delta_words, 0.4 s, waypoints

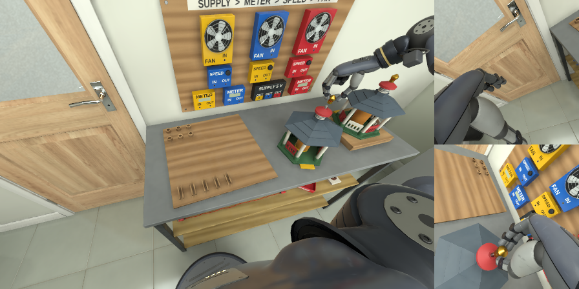R 401 313 490, 0 100 0, -85 0 53, 16, tips 15 30 124, 24 61 126, 6 60 125, -10 40 63, -21 39 57. L -462 284 120, 0 100 0, 41 0 -91, 96, tips 15 12 123, 21 -106 124, 4 -106 125, -13 -107 122, -28 -104 102. Base. Camera 597, 0 76 65, 100 0 0

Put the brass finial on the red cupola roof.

R down 9 away 1 tipnear 1 tipleft 1 close 15t501505499i500497499m500499500r500500500l499500500 L right 0 tipaway 0 B500500500
